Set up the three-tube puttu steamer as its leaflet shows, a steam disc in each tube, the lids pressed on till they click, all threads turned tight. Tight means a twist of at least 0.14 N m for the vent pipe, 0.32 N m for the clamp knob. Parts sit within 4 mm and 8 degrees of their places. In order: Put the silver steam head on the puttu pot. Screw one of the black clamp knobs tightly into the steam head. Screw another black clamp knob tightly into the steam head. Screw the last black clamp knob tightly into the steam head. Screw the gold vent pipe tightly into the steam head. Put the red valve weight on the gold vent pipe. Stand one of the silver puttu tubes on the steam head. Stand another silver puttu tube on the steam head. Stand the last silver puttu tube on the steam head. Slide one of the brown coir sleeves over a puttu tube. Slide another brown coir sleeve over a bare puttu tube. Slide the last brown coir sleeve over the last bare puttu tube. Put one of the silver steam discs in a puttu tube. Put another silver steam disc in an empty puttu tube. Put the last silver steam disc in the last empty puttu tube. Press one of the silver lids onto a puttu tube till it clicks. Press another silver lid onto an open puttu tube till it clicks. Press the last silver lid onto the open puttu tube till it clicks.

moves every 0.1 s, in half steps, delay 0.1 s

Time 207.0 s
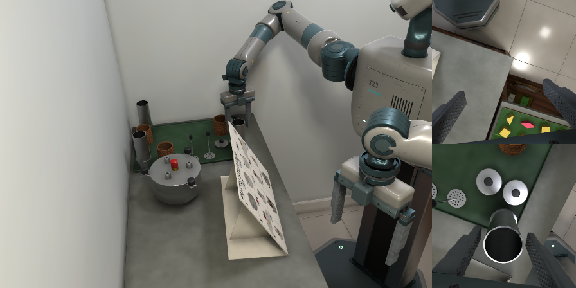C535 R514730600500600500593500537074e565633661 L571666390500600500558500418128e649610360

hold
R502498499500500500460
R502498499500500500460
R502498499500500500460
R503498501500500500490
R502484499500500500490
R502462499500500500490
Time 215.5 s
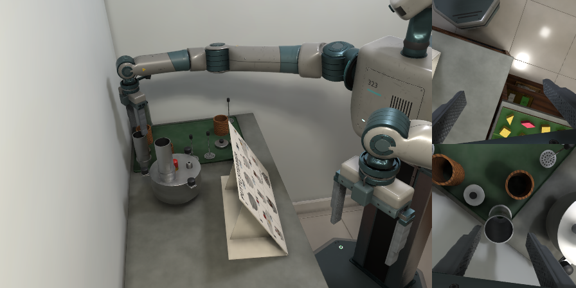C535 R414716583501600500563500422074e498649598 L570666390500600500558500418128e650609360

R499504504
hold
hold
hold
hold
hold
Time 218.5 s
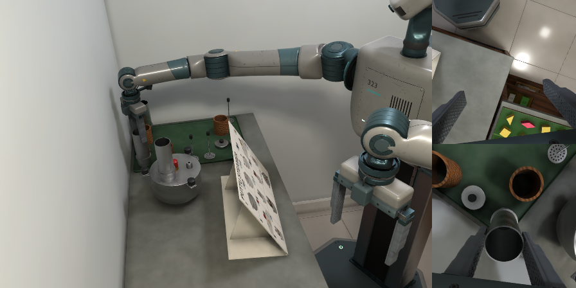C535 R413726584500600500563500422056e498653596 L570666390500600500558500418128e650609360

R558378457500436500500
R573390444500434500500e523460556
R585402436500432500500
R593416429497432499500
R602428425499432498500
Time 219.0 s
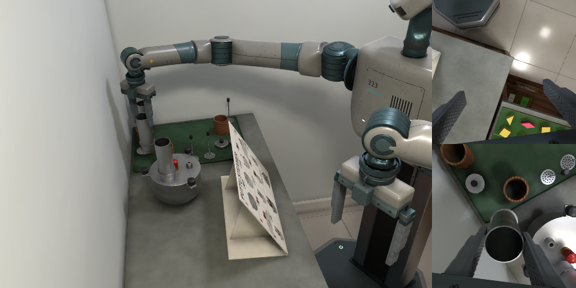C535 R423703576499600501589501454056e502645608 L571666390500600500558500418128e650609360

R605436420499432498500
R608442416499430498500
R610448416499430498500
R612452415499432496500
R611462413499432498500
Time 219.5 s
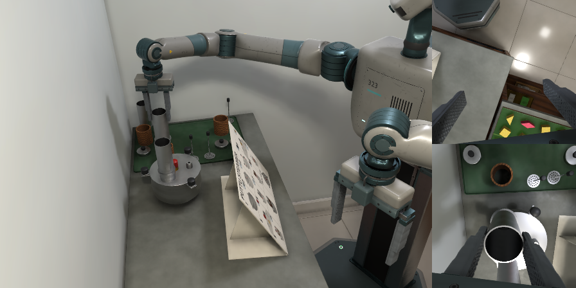C535 R443691561499600501600501500056e506642615 L571666390500600500558500418128e650610360

R610476416499434498500
R597508426499436498500
R577536443499444498500
R550550464499460496500
R528548481
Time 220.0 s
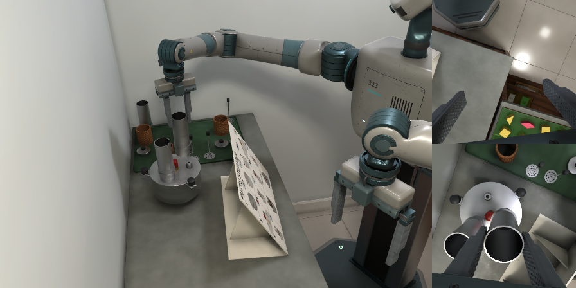C535 R462689546499600501591501542056e506642615 L571666390500600500558500418128e650609360

R512530492499490498500
hold
hold
hold
hold
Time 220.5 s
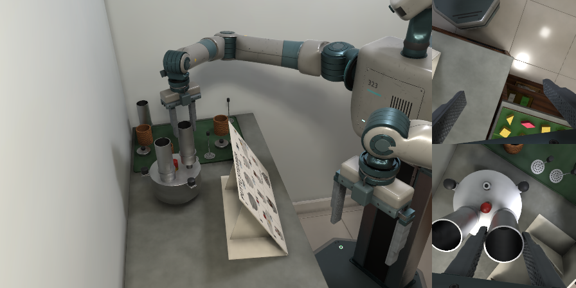C535 R465696543500600501586500551056e506645616 L571666390500600500558500418128e650609360

hold
R504500499
R504502499
R504506499e500498500
R504510499e501496502
R503512501e500498500
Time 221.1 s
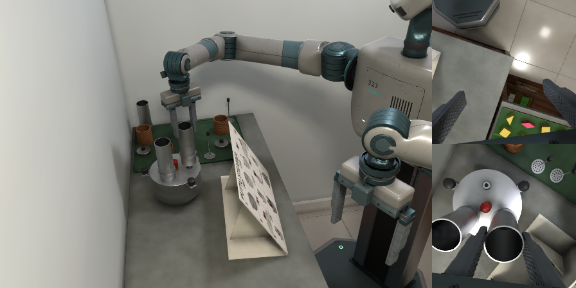C535 R465697543500600501586500551056e506645616 L571666390500600500558500418128e650609360

R503512501
R502510499
R502510499
R504512499
R504512499
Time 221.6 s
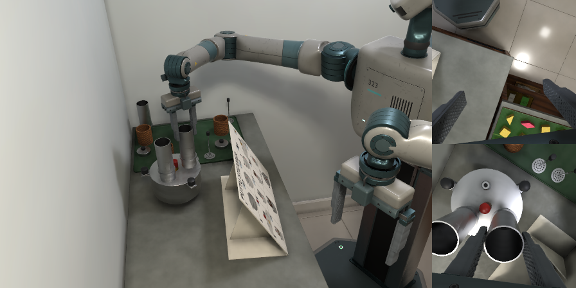C535 R465700543500600501586500551056e507645616 L571666390500600500558500418128e650609360

R504512501
R503512501
R503510501
R502506499
hold
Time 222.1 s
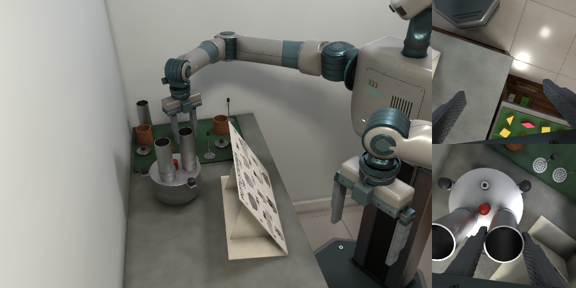C535 R465703543500600501586500551056e507646616 L571666390500600500558500418128e650609360

hold
R504500499498500501516
hold
hold
R502498499500500500500
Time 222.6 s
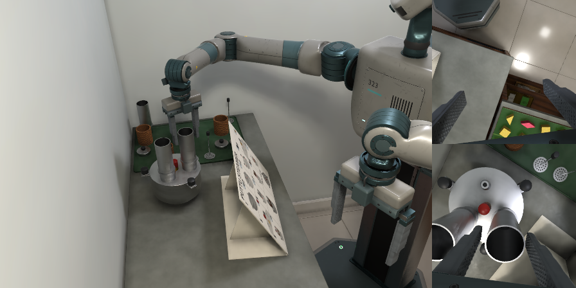C535 R465703543500600500586500551072e507646617 L571666390500600500558500418128e650609360

R502490499
R502466499
R501438502500492500500
R495412510500470500500
R486406523500440500500
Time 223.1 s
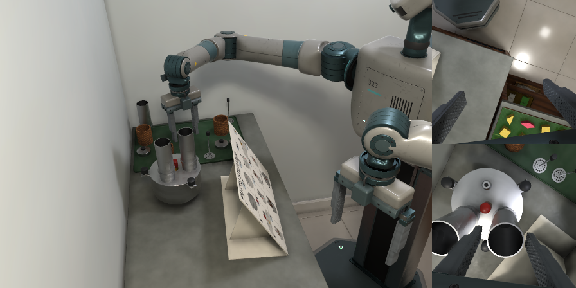C535 R465698543500600500585500553072e507645616 L571666390500600500558500418128e650609360

R471428540500412500500
R457458557500394500500
R448492568500384500500
R445512571501380502500
R445526571501378502500
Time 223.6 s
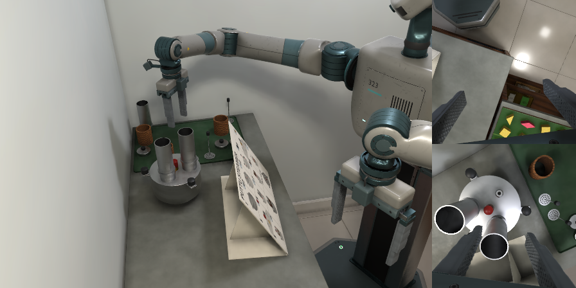C535 R457688552501600500538500592072e507642617 L571666390500600500558500418128e650609360

R447532571501378502500
R447534571501378502500e508502512
R447538571501378502500
R446538569501378502500
R447540571501378502500
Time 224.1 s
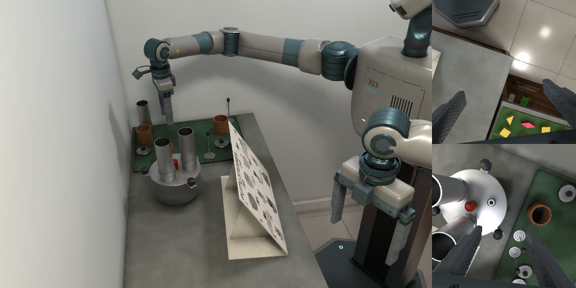C535 R446695566501600500458501591072e510643621 L571666390500600500558500418128e650609360

R446538569501376502500
R448538568501376502500
R448538568501376502500
R448536568501378502500
R448536568501380502500
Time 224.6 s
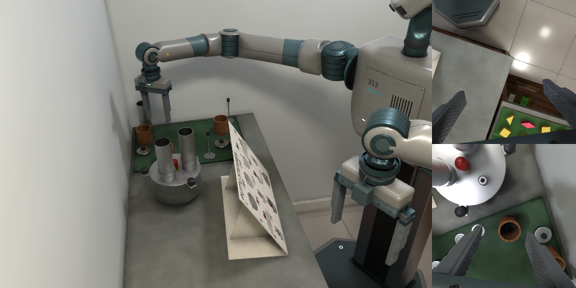C535 R435703580501600500404501529072e510644621 L571666390500600500558500418128e650609360

R450536568501382502500
R449538566501382502500
R449536566501384502500
R454532560501394502500
R460528552503410501500
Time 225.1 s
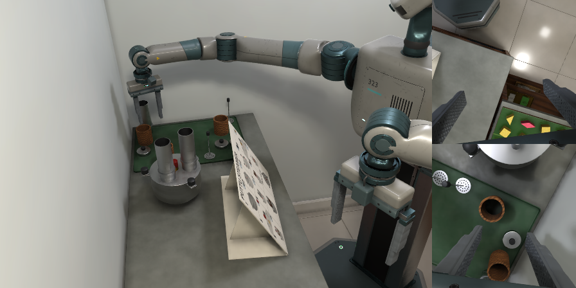C535 R424711593501600499412500452072e507646617 L571666390500600500558500418128e650609360

R472520538503438501500
R486510521503464501500
hold
hold
hold
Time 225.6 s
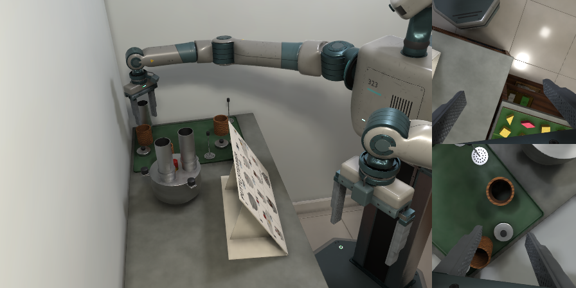C535 R419714599501600500434500425072e504648611 L570666390500600500558500418128e650609360

hold
Re496490495
hold
Re496480495
Re496476495
hold
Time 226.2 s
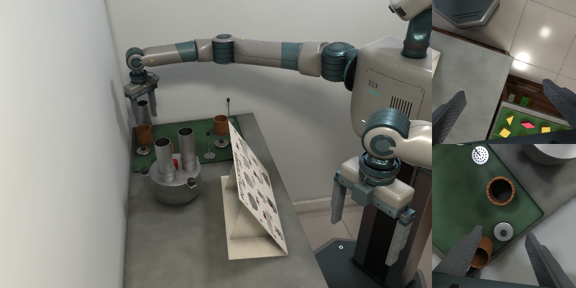C535 R419714599500600500434501425072e504646612 L571666390500600500558500418128e650610360

Re494474494
R502496499
Re495472491
Re495472491
Re497470490
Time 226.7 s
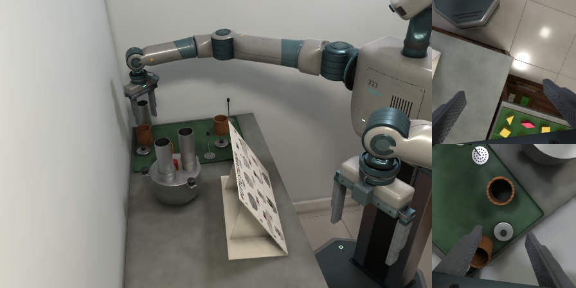C535 R419714599500600500434500425072e504642612 L571666390500600500558500418128e650609360

Re497470490
Re497470490
Re497468490
Re497468490
Re497468490
Re497468490
Re497468490
Re497468490
Re497468490
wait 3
B498495500
B493485500
R503498503 B486471501
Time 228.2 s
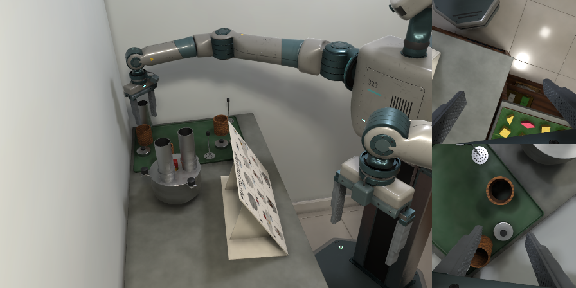C535 R419714599500600501434501425072e504641612 L570667390500600500558500418128e650609360

R503502510498500501500 B480458501
B475449500
B473444500
R501500502 B474445500
B477450501
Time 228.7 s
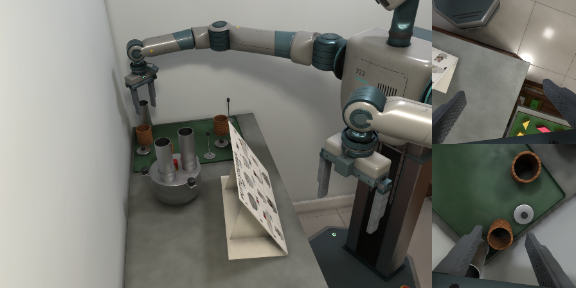C535 R416714623500600500434500425072e500641636 L567666414500600500558500418128e646609384

B480459501
B486471501
B493485500
hold
hold
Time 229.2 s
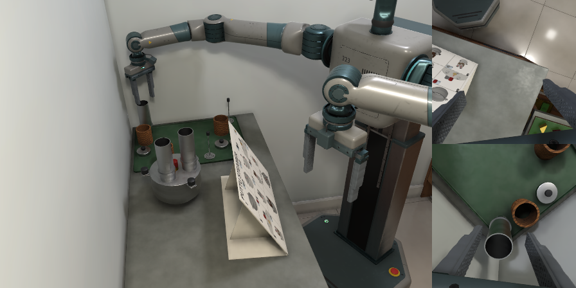C535 R411715643500600500434500424072e496641655 L563666435500600500558500419128e643610404

hold
hold
hold
hold
hold
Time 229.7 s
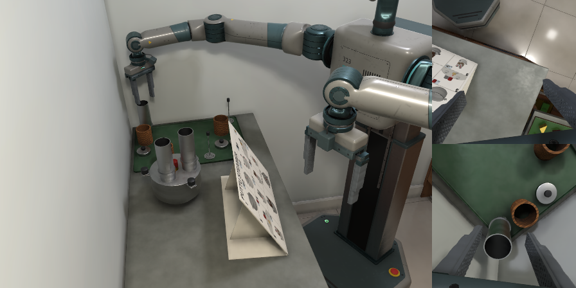C535 R411714642500600500434500424072e496641655 L563666434500600500558500418128e643609404

hold
R493504511 L503500497
R480514525
R471538536
R467558537
